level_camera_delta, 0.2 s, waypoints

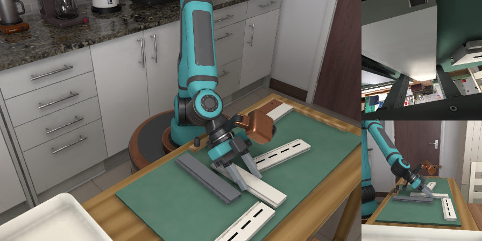R 176 607 640, 52 64 -56, 73 0 68, 48. Camera 1377, 0 55 84, 100 1 0

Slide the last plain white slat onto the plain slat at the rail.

R500480504502507502494
